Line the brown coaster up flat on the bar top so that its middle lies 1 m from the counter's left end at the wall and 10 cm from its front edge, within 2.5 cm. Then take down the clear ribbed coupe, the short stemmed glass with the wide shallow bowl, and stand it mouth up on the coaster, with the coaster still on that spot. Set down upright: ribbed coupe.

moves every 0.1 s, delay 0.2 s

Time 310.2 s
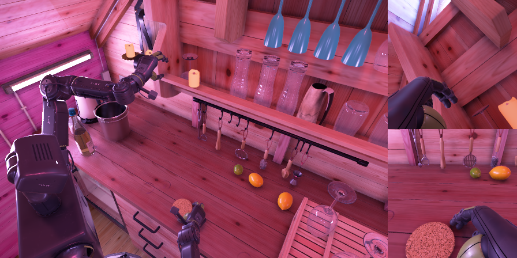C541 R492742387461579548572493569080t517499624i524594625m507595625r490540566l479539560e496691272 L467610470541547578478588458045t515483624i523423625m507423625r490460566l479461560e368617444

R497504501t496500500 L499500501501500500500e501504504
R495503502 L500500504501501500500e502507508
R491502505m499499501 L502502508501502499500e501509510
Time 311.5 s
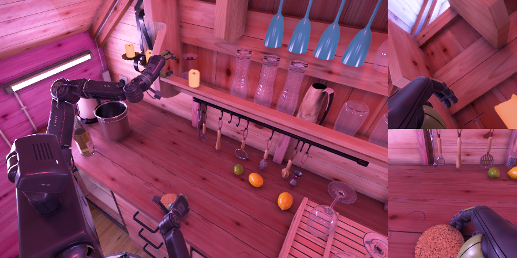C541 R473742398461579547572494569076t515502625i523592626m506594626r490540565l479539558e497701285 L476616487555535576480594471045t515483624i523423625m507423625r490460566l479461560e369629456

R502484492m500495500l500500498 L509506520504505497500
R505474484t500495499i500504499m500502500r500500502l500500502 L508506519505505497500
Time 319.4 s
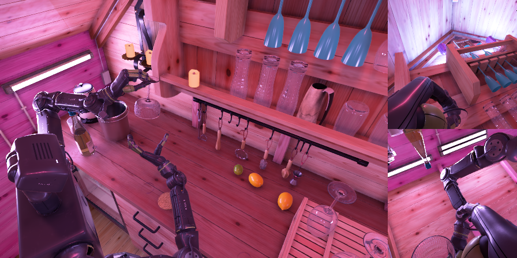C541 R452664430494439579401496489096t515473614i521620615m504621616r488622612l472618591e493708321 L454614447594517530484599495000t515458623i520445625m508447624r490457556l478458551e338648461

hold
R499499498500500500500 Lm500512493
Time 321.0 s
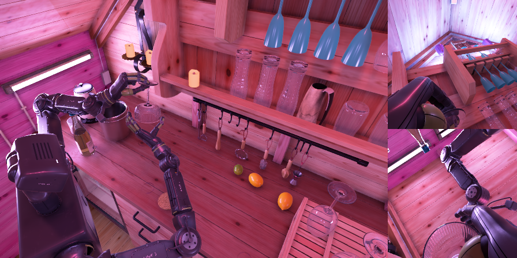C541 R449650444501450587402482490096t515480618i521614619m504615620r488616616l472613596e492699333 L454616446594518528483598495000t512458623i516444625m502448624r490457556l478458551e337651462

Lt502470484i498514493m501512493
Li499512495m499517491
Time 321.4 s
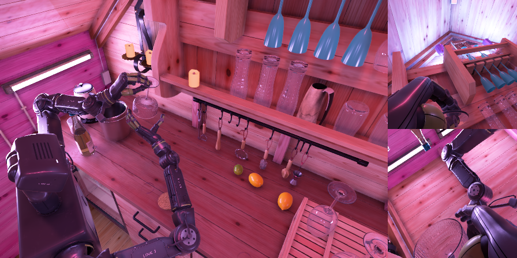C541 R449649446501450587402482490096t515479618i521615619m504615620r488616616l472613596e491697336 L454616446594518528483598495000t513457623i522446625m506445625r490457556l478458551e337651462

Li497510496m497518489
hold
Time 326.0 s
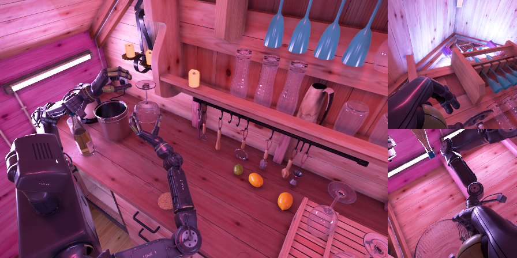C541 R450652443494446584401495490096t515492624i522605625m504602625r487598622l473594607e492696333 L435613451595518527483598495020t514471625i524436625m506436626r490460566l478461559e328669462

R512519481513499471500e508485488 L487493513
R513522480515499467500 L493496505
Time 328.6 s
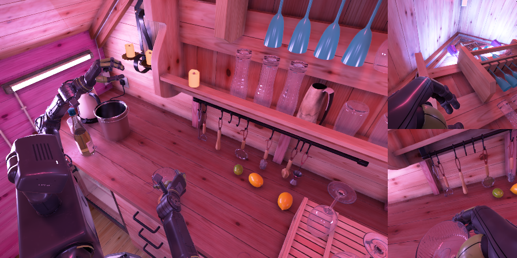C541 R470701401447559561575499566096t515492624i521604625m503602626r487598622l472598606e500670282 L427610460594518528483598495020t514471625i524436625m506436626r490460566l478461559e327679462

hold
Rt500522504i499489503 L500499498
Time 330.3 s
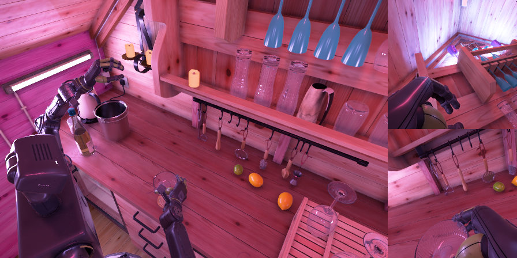C541 R471709400444552565575499566096t516492624i522605625m505602626r487598622l472598606e499681279 L427610460594518528483598495020t514471625i524436625m506436626r490460566l478461559e327679462

R501500499t500499499i500501499m500501500r500501500l500501499
R500499499t500497499i500504498m500504500r500504500l500503499
Rt500495498i500506497m500506498r500507500l500506497
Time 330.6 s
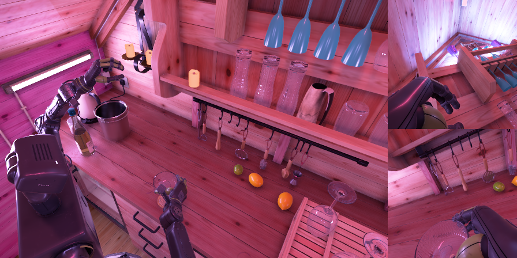C541 R471709400444552564575499566096t516491624i522605625m505602626r487598622l472598606e499681279 L427610460594518528483598495020t514471625i524436625m506436626r490460566l478461559e327679462

R500498498t500486493i500517489m500518490r500523490l500518488
R501498498t502479487i499518488m500520487r500525486l499520485
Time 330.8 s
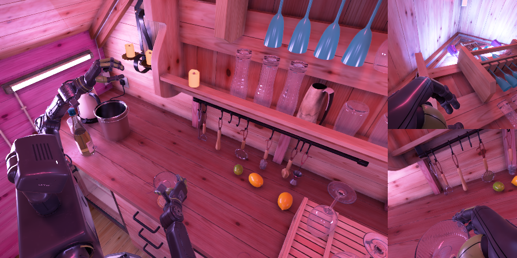C541 R471709400444552564575499566096t516489623i522606624m505604626r487599622l473597606e499680279 L427610460594518528483598495020t514471625i524436625m506436626r490460566l478461559e327679462

R501498497t500484489i499513490
R502497497t498491493m499507494
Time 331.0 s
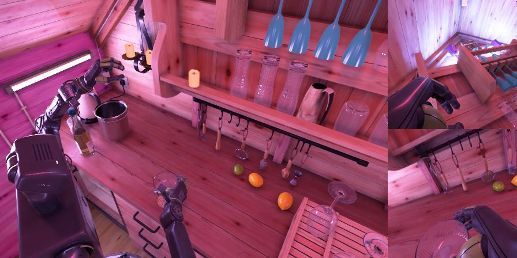C541 R471709400444552564575500566096t516484621i522613620m505611623r487608620l472605601e499680279 L427610460594518528483598495020t514471625i524436625m506436626r490460566l478461559e327679462

R502497496t498498498l499504495
R503496495
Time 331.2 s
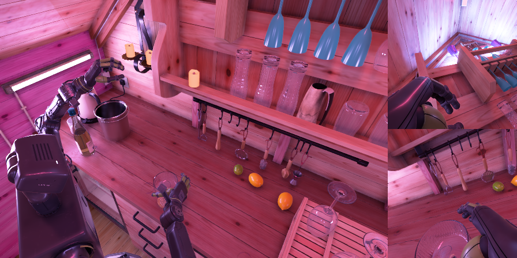C541 R471709400444552564575500566096t517472614i521623613m505622615r487623611l472616593e499680279 L427610460594518528483598495020t514471625i524436625m506436626r490460566l478461559e327679462

R504495493e498491492
R507493490e497487488
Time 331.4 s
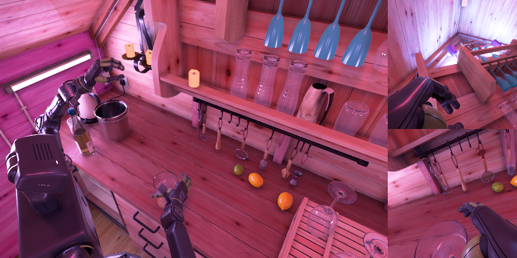C541 R472708399444552564575500566096t515468610i521626610m504626612r487627608l471619590e499679278 L427610460594518528483598495020t514471625i524436625m506436626r490460566l478461559e327679462

R511491487e495486484
R515489484e493482481
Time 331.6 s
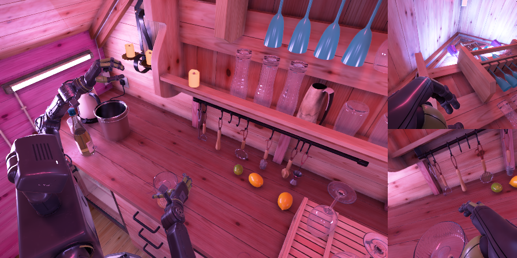C541 R473707398444552564575500566096t515468611i521626610m504626611r487627608l471620590e499678277 L427610460595518528483598495020t514471625i524436625m506436626r490460566l478461559e327679462

R518488481e490476481
R520486482e489471482
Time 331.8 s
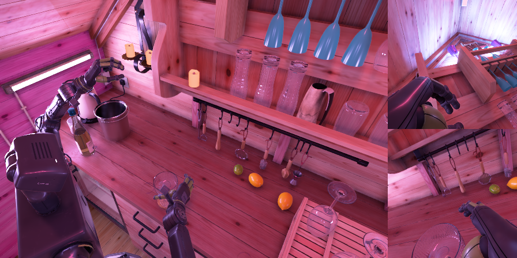C541 R475706395444552564575500566096t515468611i521626610m504626611r487627608l471620590e498674274 L427610460594518528483598495020t514471625i524436625m506436626r490460566l478461559e327679463

R521487483e489475485
R524486484e491490485
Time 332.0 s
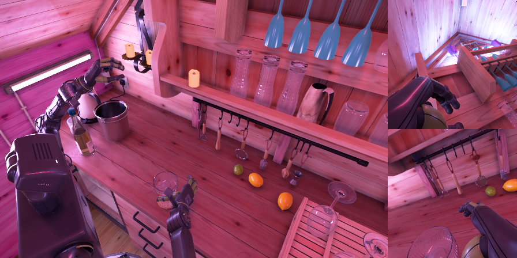C541 R479703391444552564575500566096t515468611i521626610m504626611r487627608l471620590e495669269 L427610460594518528483598495020t514471625i524436625m506436626r490460566l478461559e327679462

R528486484e493507483
R529486484
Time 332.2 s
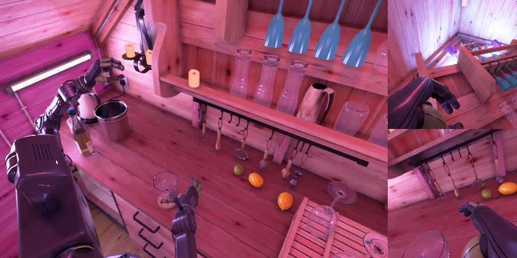C541 R483700388444552564575500566096t515468611i521626610m504627611r487627608l471620590e493664266 L427609460595518528483598495020t514471625i524436625m506436626r490460566l478461559e327679462

R527487484
R524487485
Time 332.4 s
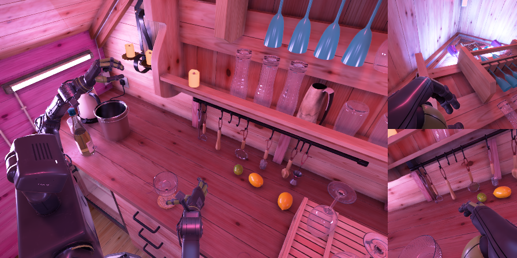C541 R490697385444552564575500566096t515468611i521626610m504627611r487627608l471620590e491665262 L427609460595518528483598495020t514471625i524436625m506436626r490460566l478461559e327679462

R518490489
R511494493
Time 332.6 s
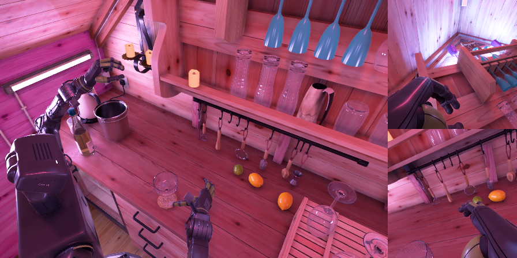C541 R496694381444552564575500566096t515468611i521626610m504627611r487627608l471620590e490668259 L427610460594518528483598495020t514471625i524436625m506436626r490460566l478461559e327679462

R505497497
hold
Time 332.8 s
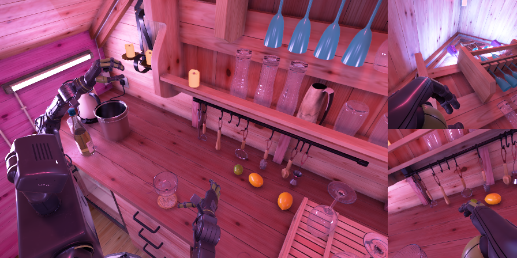C541 R500692378444552564575500566096t515468611i521626610m504627611r487627608l471620590e490670258 L427610460594518528483598495020t514471625i524436625m506436626r490460566l478461559e327679462

hold
hold
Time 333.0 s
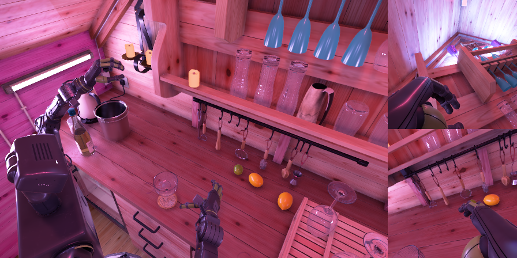C541 R502692378444552564575500566096t515468611i521626610m504627611r487627608l471620590e489670257 L427610460594518528483598495020t514471625i524436625m506436626r490460566l478461559e327679462

hold
hold
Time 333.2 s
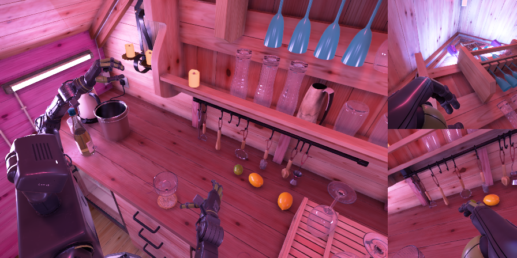C541 R502692378444552564575500566096t515468611i521626610m504627611r487627608l471620590e489670257 L427610460594518528483598495020t514471625i524436625m506436626r490460566l478461559e327679462

R500500500
hold
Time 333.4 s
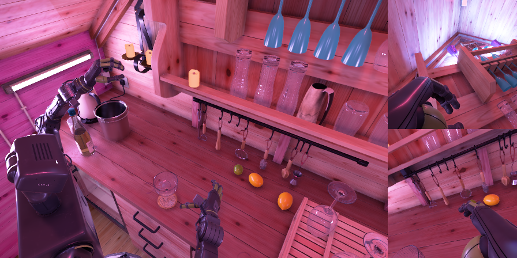C541 R502692378444552564575500566096t515468611i521626610m504627611r487627608l471620590e489670257 L427610460594518528483598495020t514471625i524436625m506436626r490460566l478461559e327679462

hold
R500499500
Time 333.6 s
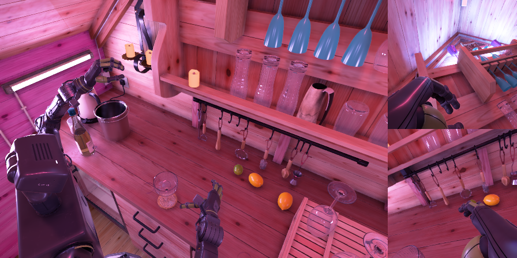C541 R502692378444552564575500566096t515468611i521626610m504627611r487627608l471620590e490670257 L427610460594518528483598495020t514471625i524436625m506436626r490460566l478461559e327679462

hold
hold
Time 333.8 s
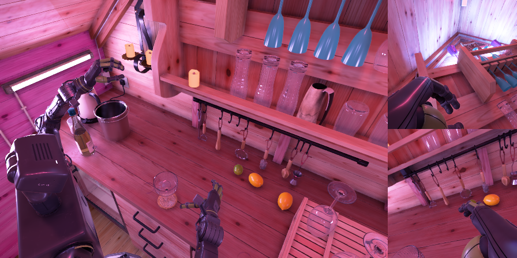C541 R502692378444552564575500566096t515468611i521626610m504627611r487627608l471620590e490670258 L427610460594518528483598495020t514471625i524436625m506436626r490460566l478461559e327679462

done
